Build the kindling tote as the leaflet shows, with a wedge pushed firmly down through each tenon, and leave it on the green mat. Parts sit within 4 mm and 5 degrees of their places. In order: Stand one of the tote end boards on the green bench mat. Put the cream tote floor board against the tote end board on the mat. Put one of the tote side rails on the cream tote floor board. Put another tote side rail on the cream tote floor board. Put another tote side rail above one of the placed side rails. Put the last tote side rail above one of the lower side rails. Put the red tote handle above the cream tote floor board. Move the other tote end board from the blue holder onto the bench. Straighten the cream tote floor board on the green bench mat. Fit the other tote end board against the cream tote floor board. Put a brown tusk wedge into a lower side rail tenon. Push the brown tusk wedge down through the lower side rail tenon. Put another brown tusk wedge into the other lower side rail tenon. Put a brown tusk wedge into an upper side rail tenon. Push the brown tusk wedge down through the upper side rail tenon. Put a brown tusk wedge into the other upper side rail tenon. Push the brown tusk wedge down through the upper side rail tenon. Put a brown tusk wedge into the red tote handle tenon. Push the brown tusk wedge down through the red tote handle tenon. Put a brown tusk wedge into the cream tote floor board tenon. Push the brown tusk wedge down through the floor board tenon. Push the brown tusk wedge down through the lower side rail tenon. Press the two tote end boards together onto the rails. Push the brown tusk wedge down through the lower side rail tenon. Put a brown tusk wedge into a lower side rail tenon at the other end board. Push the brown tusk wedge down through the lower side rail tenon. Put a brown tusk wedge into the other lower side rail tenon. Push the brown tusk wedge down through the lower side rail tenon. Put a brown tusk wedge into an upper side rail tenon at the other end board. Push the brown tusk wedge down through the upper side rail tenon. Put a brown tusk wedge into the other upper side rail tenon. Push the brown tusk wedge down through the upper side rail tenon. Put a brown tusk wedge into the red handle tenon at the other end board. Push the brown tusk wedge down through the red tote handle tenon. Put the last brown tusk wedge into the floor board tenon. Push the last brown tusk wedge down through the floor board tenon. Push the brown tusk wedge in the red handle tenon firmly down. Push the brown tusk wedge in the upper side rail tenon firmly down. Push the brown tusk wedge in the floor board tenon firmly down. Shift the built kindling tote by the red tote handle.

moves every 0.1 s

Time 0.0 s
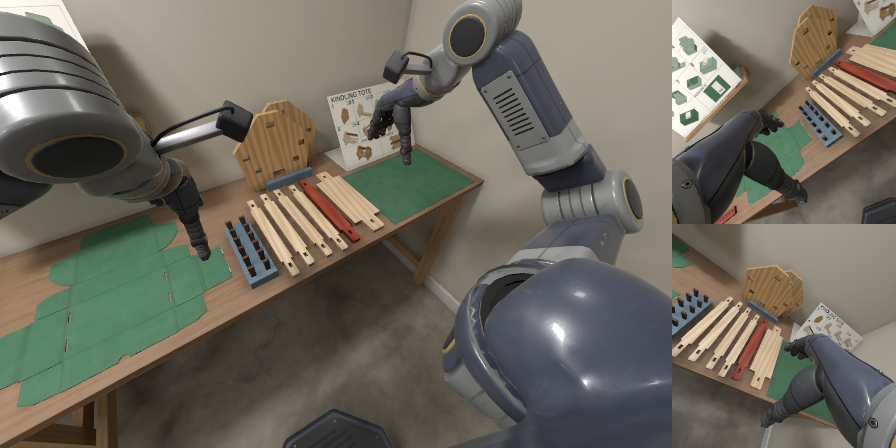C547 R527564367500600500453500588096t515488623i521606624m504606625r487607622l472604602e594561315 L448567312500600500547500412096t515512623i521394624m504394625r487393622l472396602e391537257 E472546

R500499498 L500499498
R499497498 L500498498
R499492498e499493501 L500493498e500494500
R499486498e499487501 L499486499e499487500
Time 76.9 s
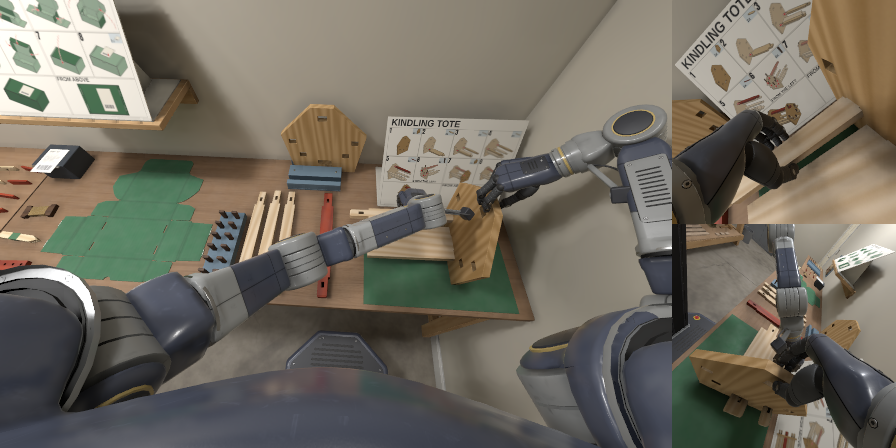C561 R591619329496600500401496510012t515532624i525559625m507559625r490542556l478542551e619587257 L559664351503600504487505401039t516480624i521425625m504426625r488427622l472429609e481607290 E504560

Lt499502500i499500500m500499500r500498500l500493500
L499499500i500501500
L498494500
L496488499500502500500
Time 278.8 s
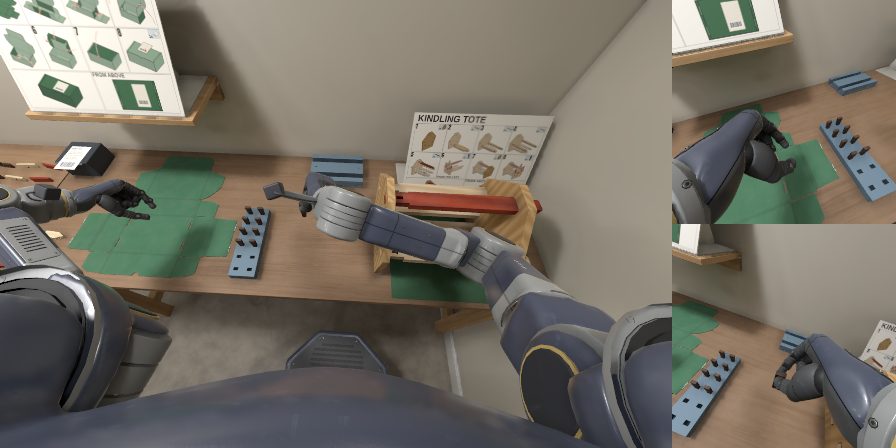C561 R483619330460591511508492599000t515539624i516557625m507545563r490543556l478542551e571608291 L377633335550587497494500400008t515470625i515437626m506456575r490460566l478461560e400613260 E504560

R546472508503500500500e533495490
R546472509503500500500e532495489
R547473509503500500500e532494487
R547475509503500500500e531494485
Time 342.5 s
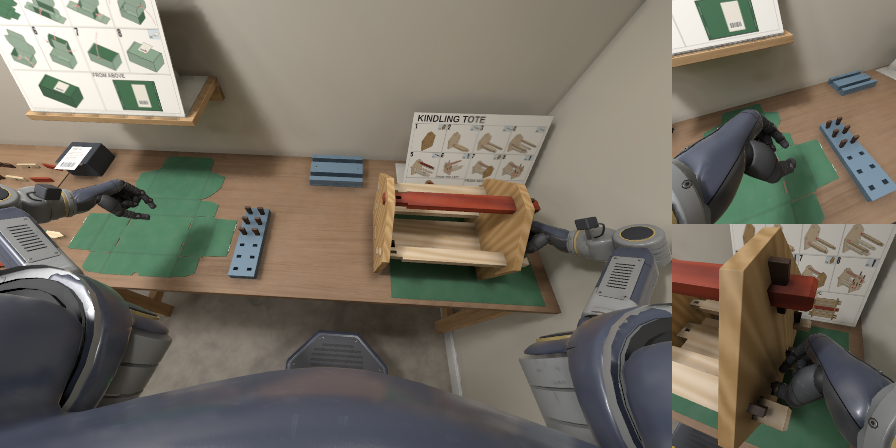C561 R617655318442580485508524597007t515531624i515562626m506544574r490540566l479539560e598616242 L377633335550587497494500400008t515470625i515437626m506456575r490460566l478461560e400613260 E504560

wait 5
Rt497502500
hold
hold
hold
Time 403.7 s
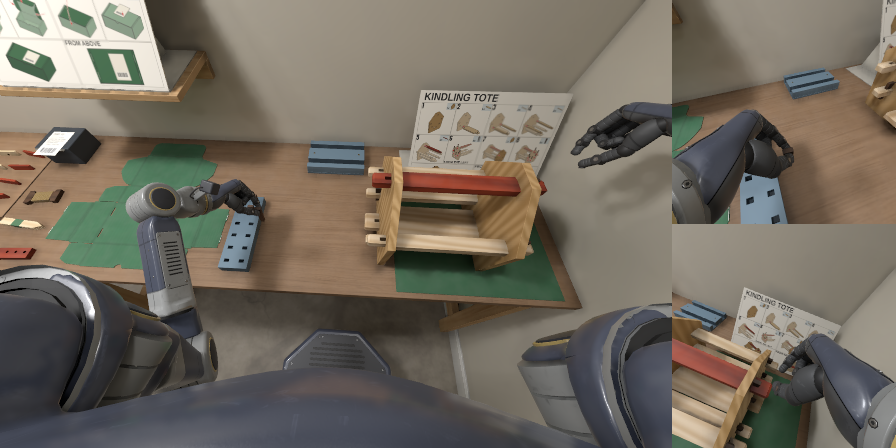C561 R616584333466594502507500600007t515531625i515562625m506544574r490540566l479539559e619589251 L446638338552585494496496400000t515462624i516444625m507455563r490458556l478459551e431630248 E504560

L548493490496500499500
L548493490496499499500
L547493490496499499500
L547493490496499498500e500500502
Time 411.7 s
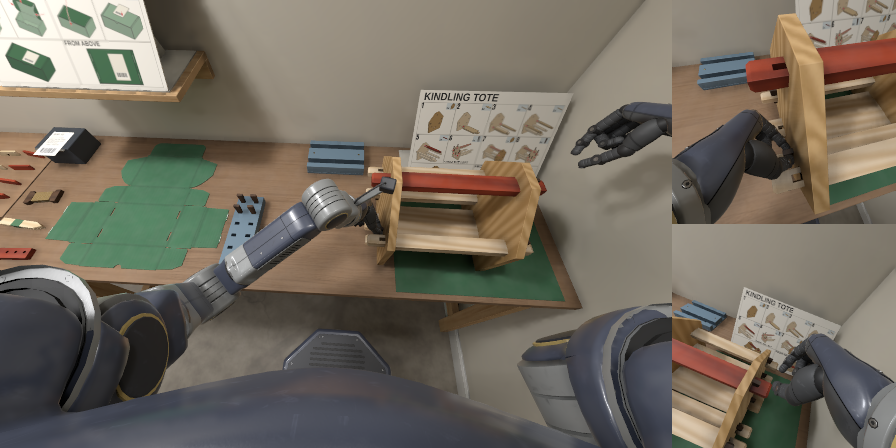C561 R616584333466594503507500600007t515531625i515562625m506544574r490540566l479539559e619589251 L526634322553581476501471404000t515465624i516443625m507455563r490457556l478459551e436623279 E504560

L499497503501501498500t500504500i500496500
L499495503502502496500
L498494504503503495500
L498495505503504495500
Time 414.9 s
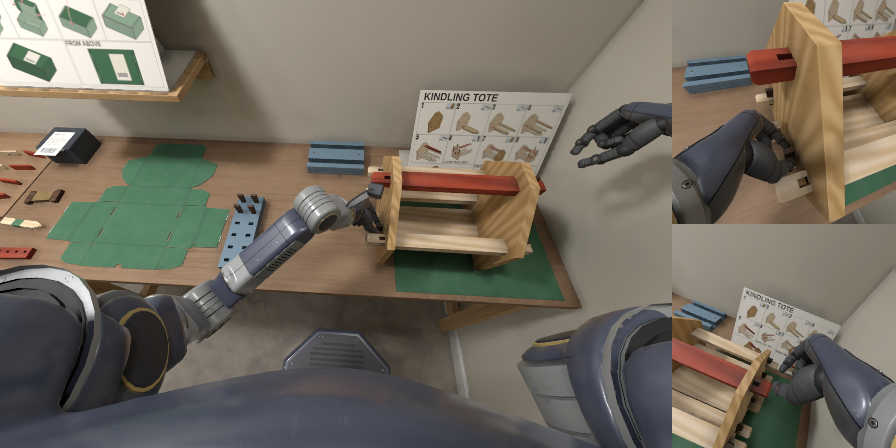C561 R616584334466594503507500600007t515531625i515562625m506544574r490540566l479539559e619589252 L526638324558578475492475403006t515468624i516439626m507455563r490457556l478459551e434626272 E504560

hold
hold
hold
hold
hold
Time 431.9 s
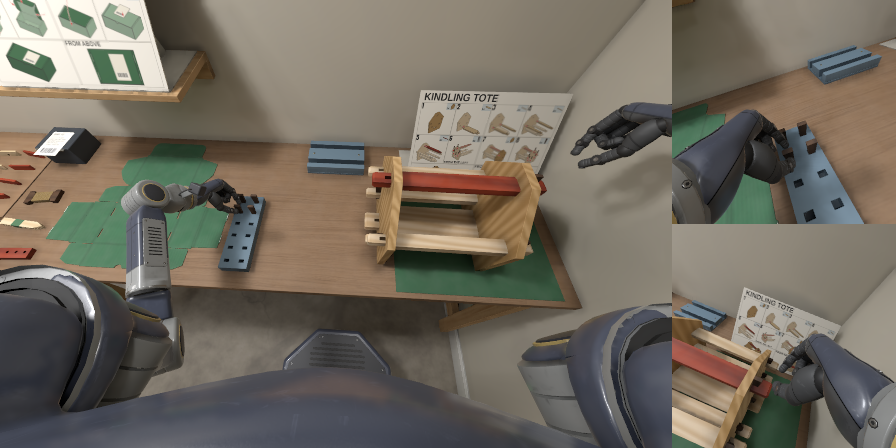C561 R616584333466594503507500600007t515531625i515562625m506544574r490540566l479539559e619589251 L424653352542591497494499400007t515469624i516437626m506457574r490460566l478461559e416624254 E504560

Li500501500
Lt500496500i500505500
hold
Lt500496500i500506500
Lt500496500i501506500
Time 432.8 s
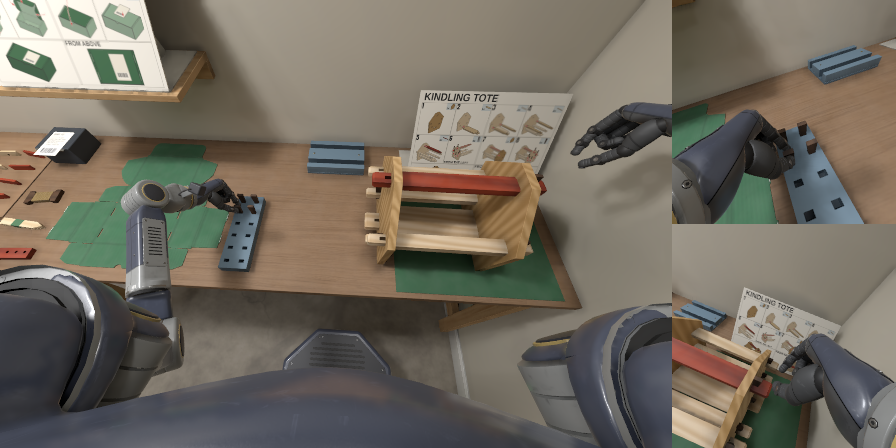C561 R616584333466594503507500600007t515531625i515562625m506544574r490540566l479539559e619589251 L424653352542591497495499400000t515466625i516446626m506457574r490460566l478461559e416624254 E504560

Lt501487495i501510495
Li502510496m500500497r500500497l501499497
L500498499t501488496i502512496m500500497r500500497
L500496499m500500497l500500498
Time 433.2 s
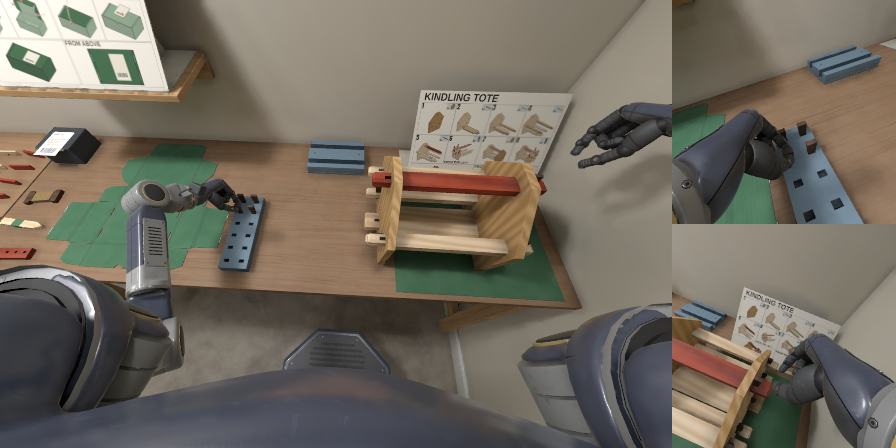C561 R616584333466594502507500600007t515531625i515562625m506544574r490540566l479539559e619589251 L424653352542591497495499400000t515463624i516445626m506457570r490460562l479460556e416624254 E504560

L499492499m500500497r500500497l500500498
L499487499
L499480499m500500497r500499497l500499498
L499474499
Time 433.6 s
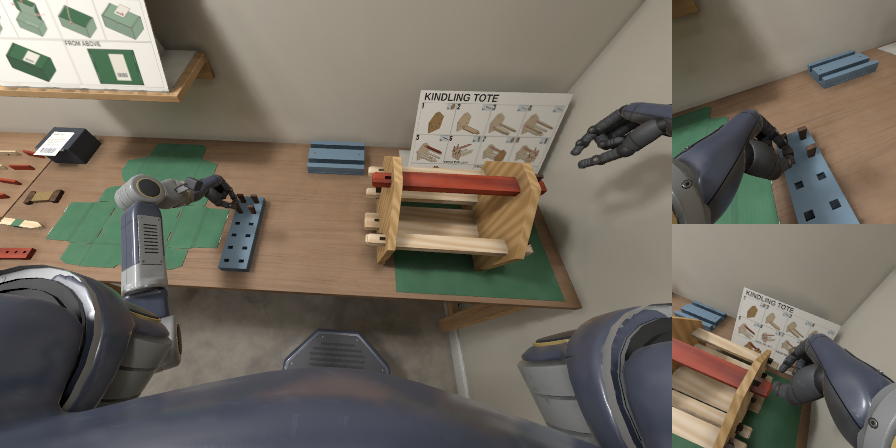C561 R616584333466594502507500600007t515531625i515562625m506544574r490540566l479539559e619589251 L424649352542591497495499400000t515464624i516446626m506457568r490460560l479460554e415624255 E504560

L500476499m500500497r500499497l500499498
L500483499
L500490499
Lt502488497m500499498r500499499l500499499
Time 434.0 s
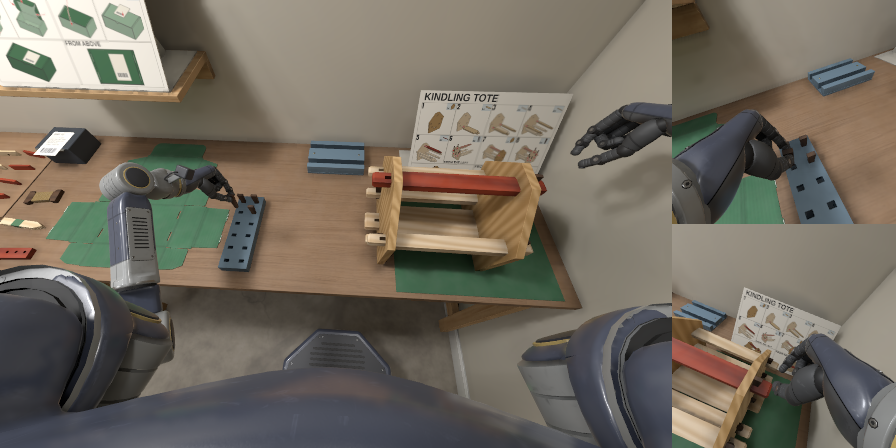C561 R616584333466594503507500600007t515531625i515562625m506544574r490540566l479539559e619589251 L424640352542591497495499400000t515464624i516446626m506457564r490459557l478459552e412622256 E504560

hold
hold
L499499498
L499495493499500502500
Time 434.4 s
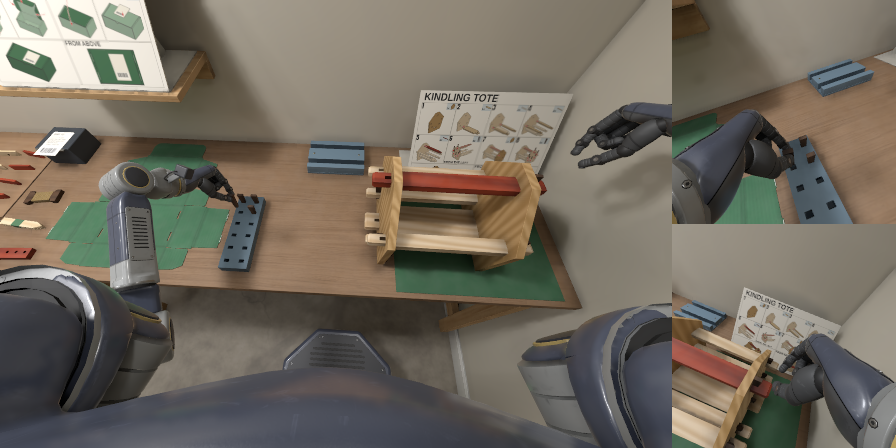C561 R616584333466594502507500600007t515531625i515562625m506544574r490540566l479539559e619589251 L424639352542591497494499400000t515463624i516446626m506456563r490458556l478458551e412622256 E504560

L500490486497500504500e495498496
L508484477495499506500
L517479470493499508500
L530480472494499507500
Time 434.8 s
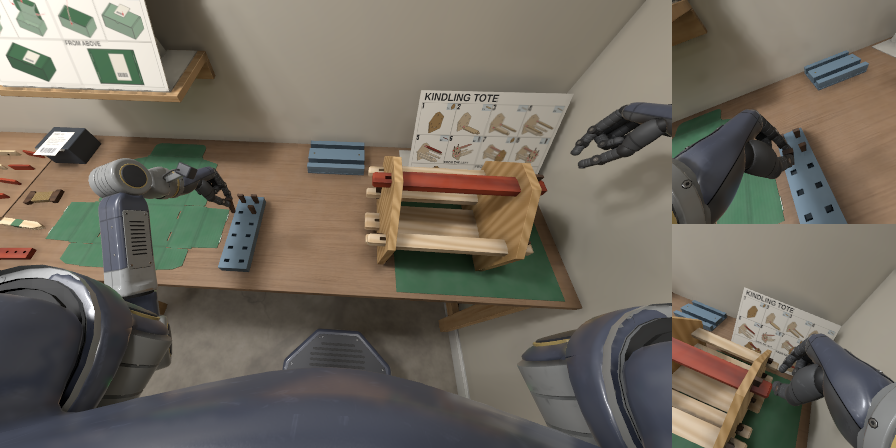C561 R616584333466594502507500600007t515531625i515562625m506544574r490540566l479539559e619589251 L428633342534594491496492400000t515463624i516446626m506456563r490458556l478458551e412622254 E504560

L542483477497498504500
L549486482498498502500
L551488486499499502500e508503507
L551490487500499501500e505501510
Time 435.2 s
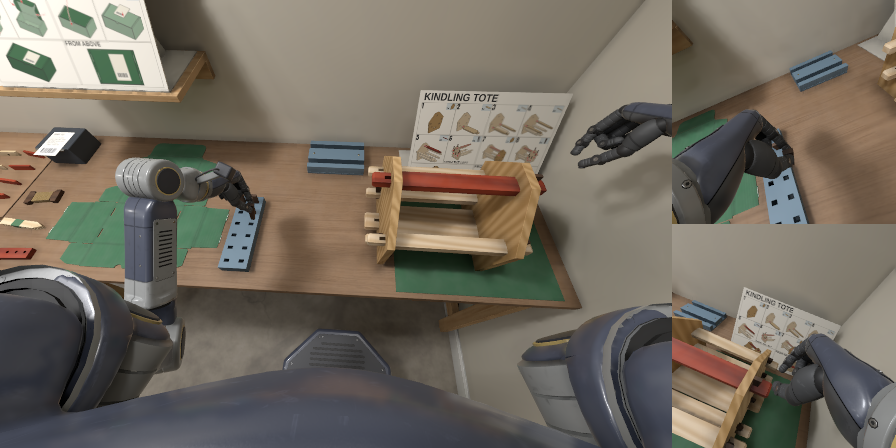C561 R616584333466594503507500600007t515531625i515562625m506544574r490540566l479539559e619589251 L445627335530595489499489401000t515463624i516446626m506456563r490458556l478458551e417624255 E504560

L551490487501498501500
L551490487
L551490488501499501500
L551490487501498501500
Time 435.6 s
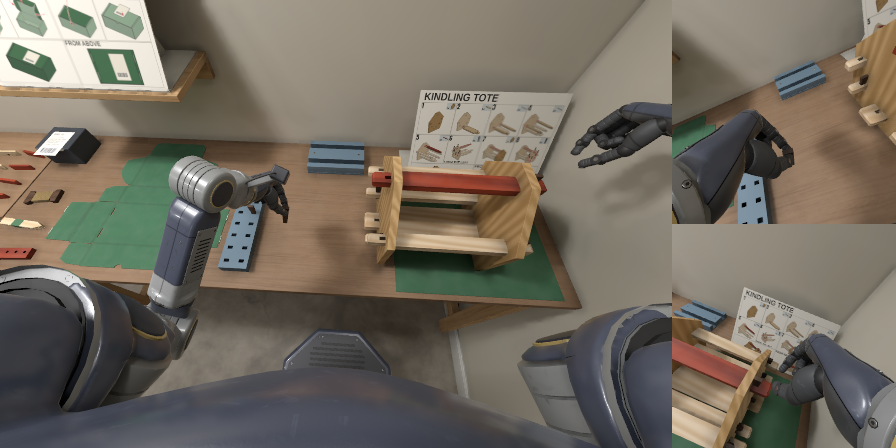C561 R616584333466594503507500600007t515531625i515562625m506544574r490540566l479539559e619589251 L471622329527596491502490400000t515463624i516446626m506456563r490458556l478458551e420624264 E504560

L551489486502497501500e508490539
L550489484503497500500e513489539
L549489482505498499500e521491536
L548489480507498497500e527492530
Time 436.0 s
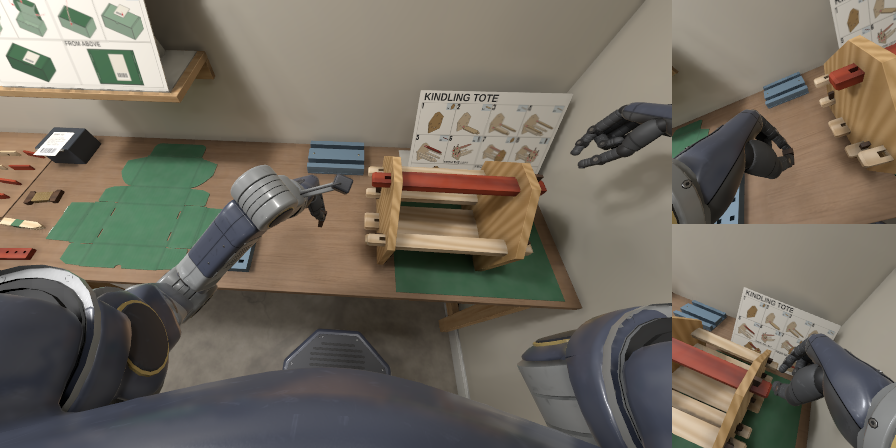C561 R616584333466594502507500600007t515531625i515562625m506544574r490540566l479539559e619589251 L494617322527596497506496400000t515463624i516446626m506456563r490458556l478458551e426620281 E504560

L546489478508498496500
L540490478509499495500t503488496m500499500r499499500
L534492481510501494500
L528496484510502493500e513501502
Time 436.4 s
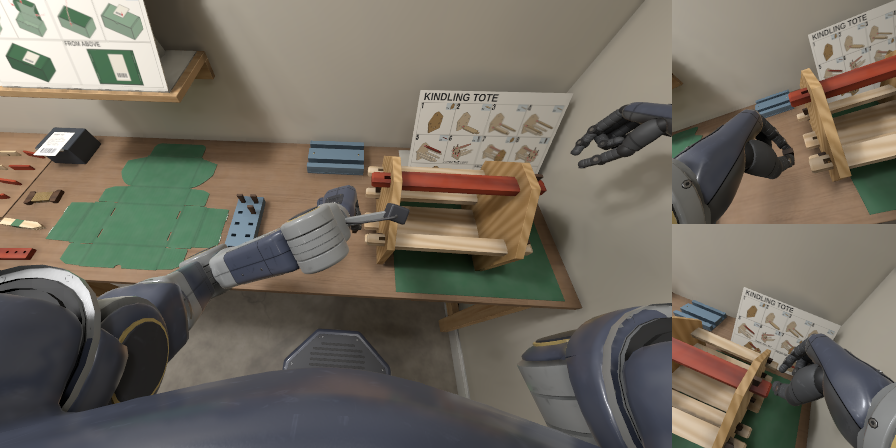C561 R616584333466594503507500600007t515531625i515562625m506544574r490540566l479539559e619589251 L511613315532594510508507401000t515463624i516446626m506455563r490457556l478458551e438618288 E504560

L523499486510503492500e504503497
L519501489510505490500e494506487
L516502492509506489500
L510502494507505491500
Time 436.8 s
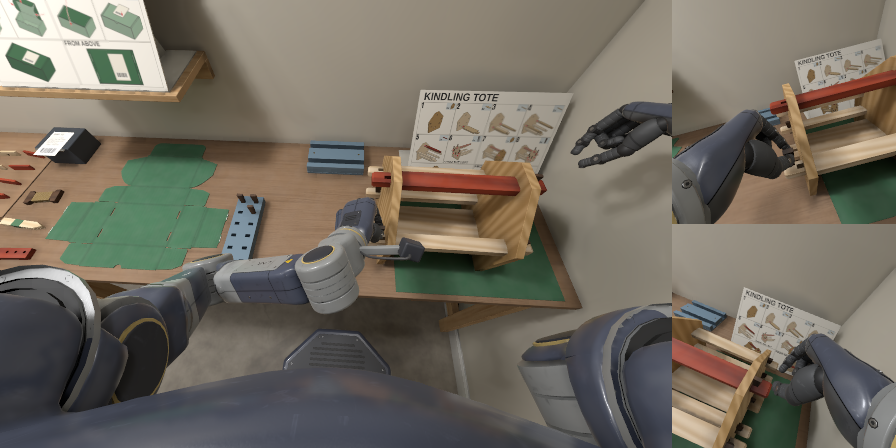C561 R616584333466594502507500600007t515531625i515562625m506544574r490540566l479539559e619589251 L522613311545587521505521402000t515463624i516446626m506455563r490457556l478458551e436621284 E504560

L505502496505503494500
hold
hold
L499500499
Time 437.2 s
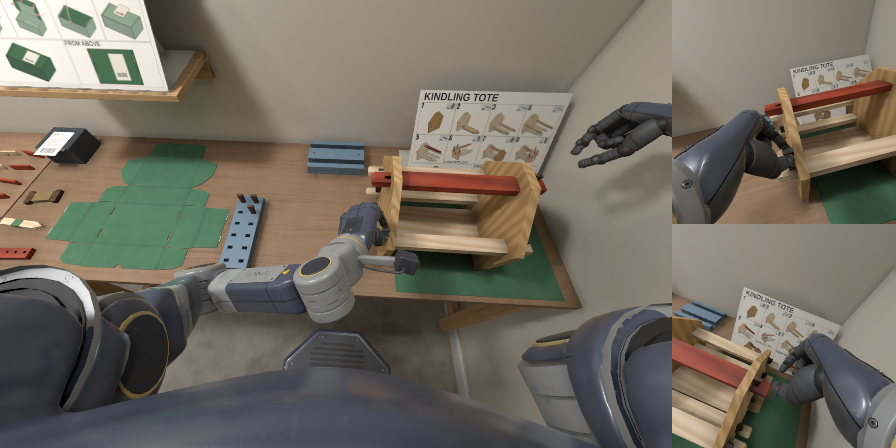C561 R616584333466594503507500600007t515531625i515562625m506544574r490540566l479539559e619589251 L524613310552582525503527404000t515463624i516446626m506455563r490457556l478458551e433622281 E504560

hold
L499500499500501500500
L499504499501502501500
L499509500502503502500
L499509500502503502500
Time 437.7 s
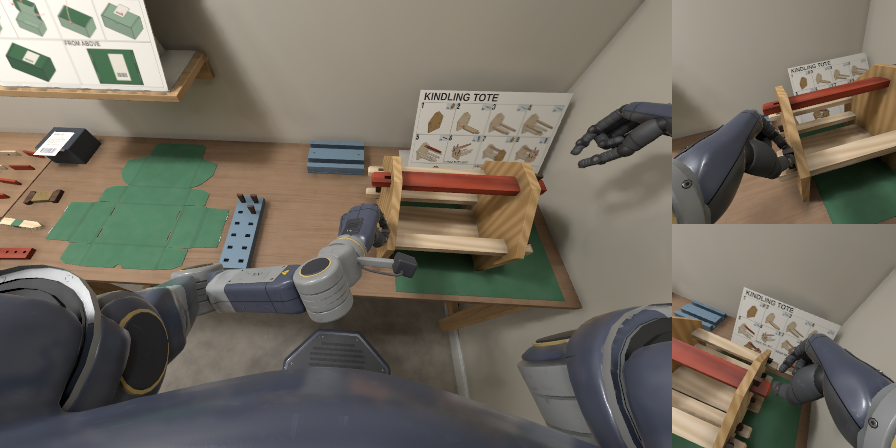C561 R616584333466594503507500600007t515531625i515562625m506544574r490540566l479539559e619589251 L525615310551582524501528404000t515463624i516446626m506455563r490457556l478458551e431621280 E504560

L499506498
L499503496500500500500
L499501495
L499500495
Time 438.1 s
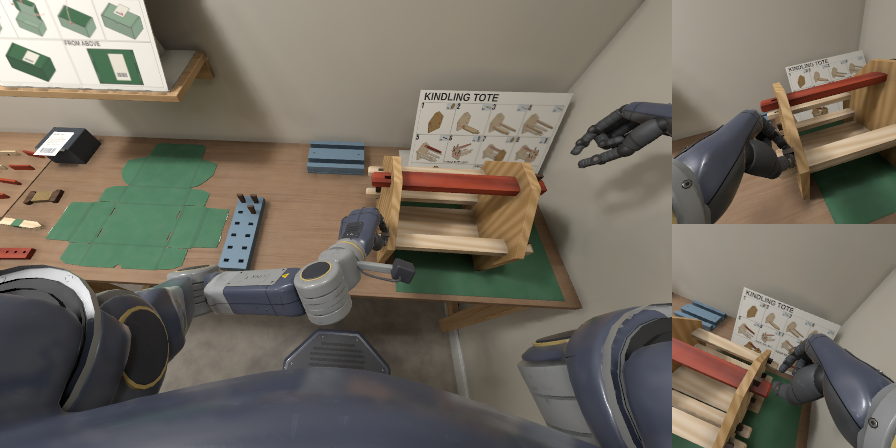C561 R616584333466594502507500600007t515531625i515562625m506544574r490540566l479539559e619589251 L525617309551583524498529404000t515463624i516446626m506455563r490457556l478458551e430622280 E504560

L499500496
L499501497
L499501499499500501500
L499501504493500502500
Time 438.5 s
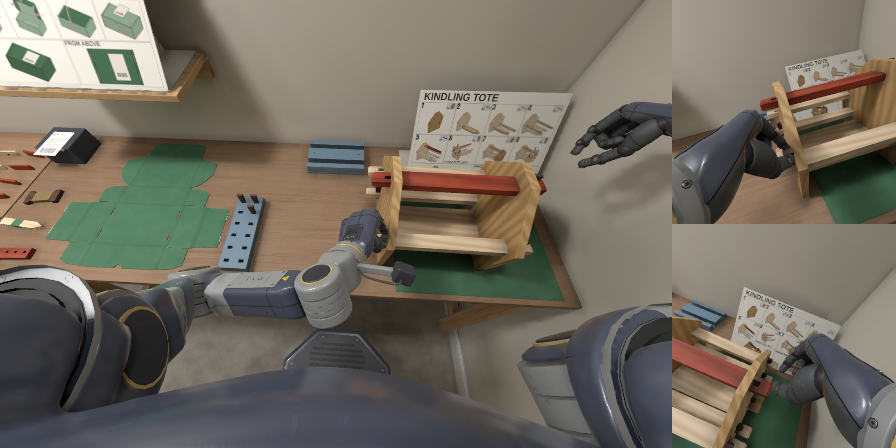C561 R616584333466594503507500600007t515531625i515562625m506544574r490540566l479539559e619589251 L525618308550583524498529404000t515463624i516446626m506455563r490457556l478458551e430622279 E504560

L499501508487500502500
L500502510485500502500
L500503510486500502500
L499504507490500501500
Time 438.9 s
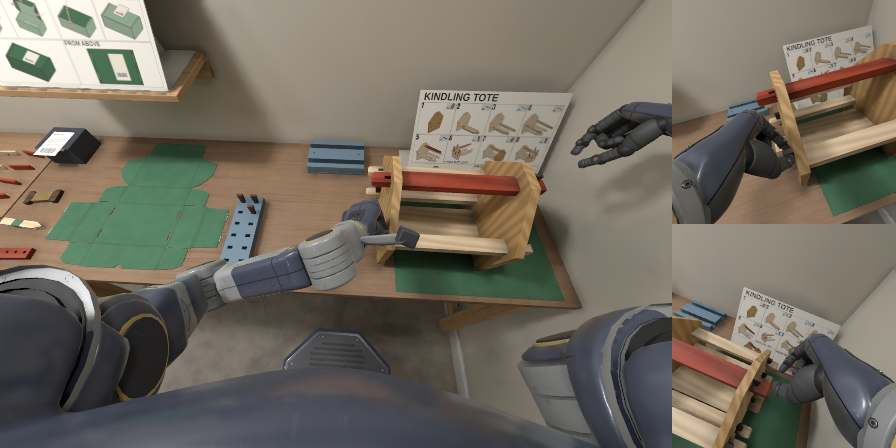C561 R616584333466594503507500600007t515531625i515562625m506544574r490540566l479539559e619589251 L525619312547588506498508400000t515463624i516446626m506455563r490457556l478458551e435621282 E504560

L499505503494500499500
L498507501497500498500
L498507499
L499504499
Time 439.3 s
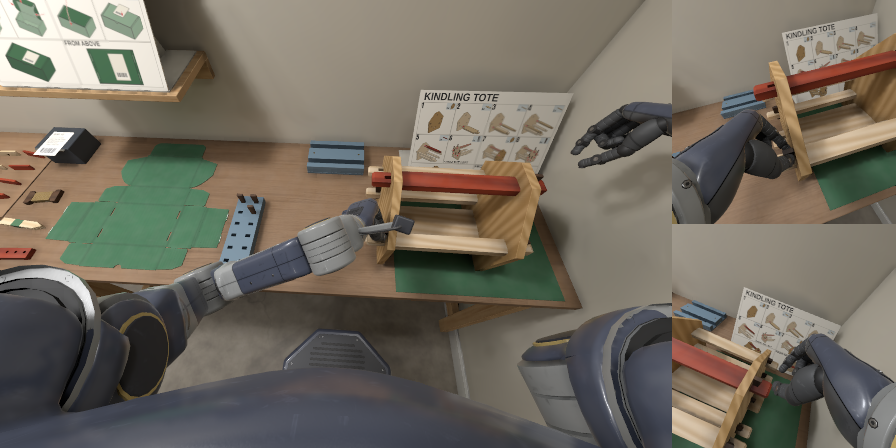C561 R616584333466594503507500600007t515531625i515562625m506544574r490540566l479539559e619589251 L525622313548587500498502400000t516463624i516446626m506455563r490457556l478458551e434622280 E504560

hold
hold
hold
hold
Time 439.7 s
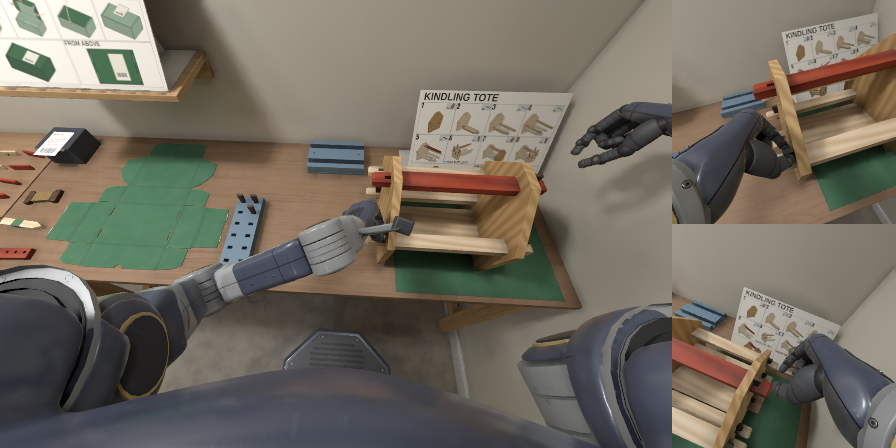C561 R616584333466594502507500600007t515531625i515562625m506544574r490540566l479539559e619589251 L525623313548587500498502400000t516463624i516446626m506455563r490457556l478458551e434623280 E504560

hold
hold
hold
hold
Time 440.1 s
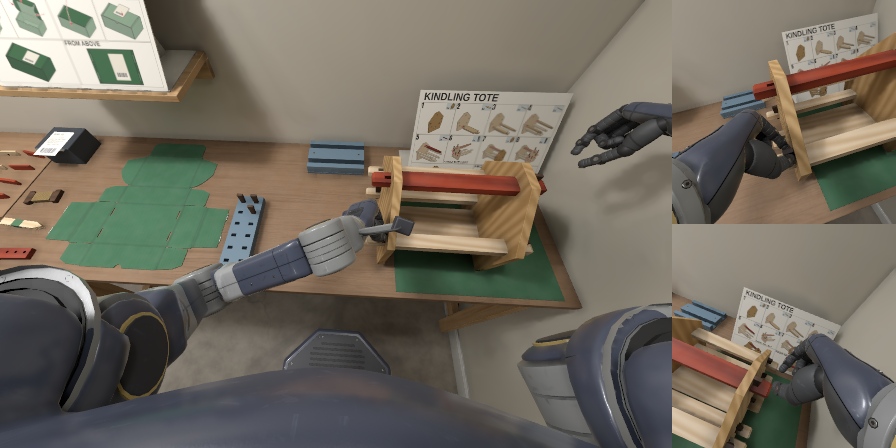C561 R616584333466594503507500600007t515531625i515562625m506544574r490540566l479539559e619589251 L525623313548587500498502400000t516463624i516446626m506455563r490457556l478458551e434623280 E504560

hold
hold
hold
Lt502489496i502512496
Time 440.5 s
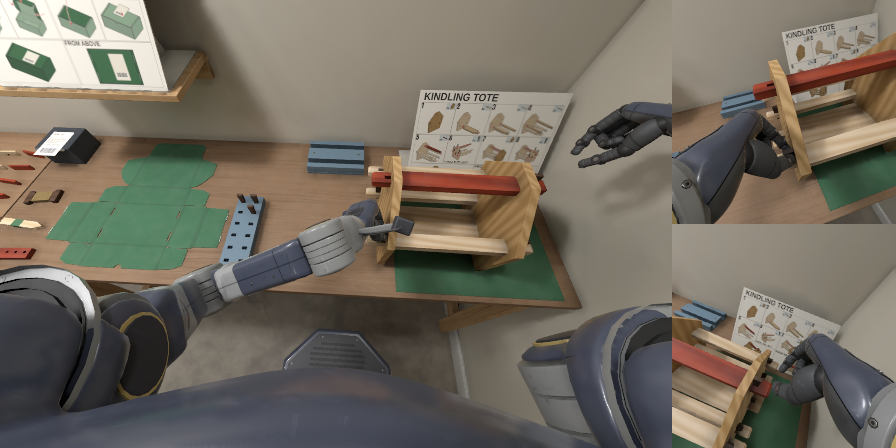C561 R616584333466594503507500600007t515531625i515562625m506544574r490540566l479539559e619589251 L525623313548587500498502400000t516463624i516446626m506455563r490457556l478458551e434623280 E504560

Lt501495498i501506498
Lt500501500i500500499
Lt500502500i500498500
Lt500502500i499497500
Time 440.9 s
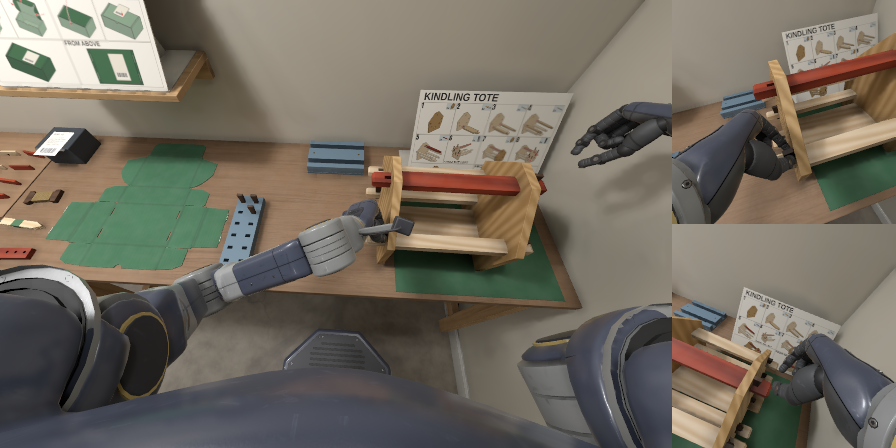C561 R616584333466594503507500600007t515531625i515562625m506544574r490540566l479539559e619589251 L525623313548587500498502400001t515465624i516444626m506455563r490457556l478458551e434623280 E504560

Lt500503500i499496500
Lt500505500i499493500m500501503r500501502l500501502
Lt500502500i499495500m500501504r501503504
Lm500501507r500502506l501502505
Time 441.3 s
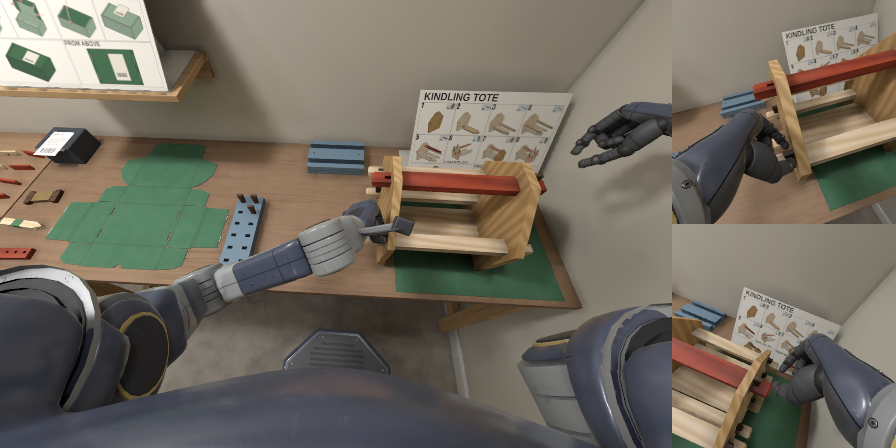C561 R616584333466594503507500600007t515531625i515562625m506544574r490540566l479539559e619589251 L525623313548587500498502400007t515469624i515438626m507456566r490459559l478459553e434623280 E504560

Lm500500504r500500504l501501503
Lm500499504r500500503l500500503
Lm500500502r500500502l500500502
Lm500500502r500500502
L498496498501500500500m500500502r500500502l500500502
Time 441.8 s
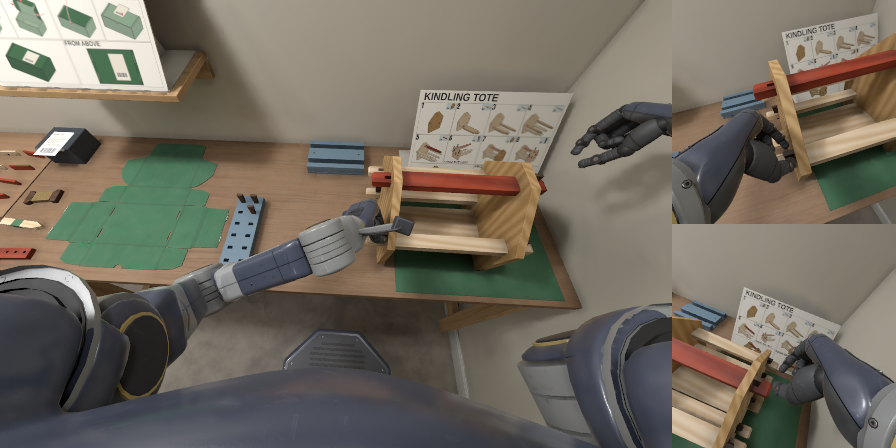C561 R616584333466594503507500600007t515531625i515562625m506544574r490540566l479539559e619589251 L525623313548587500498502400007t515469624i515438626m507456571r490459564l478460557e434623280 E504560

L498492497504501500500r500500502e499496506
L498487494507503501500m500500502l501500501
L498484491508504502500
L498489490507503501500
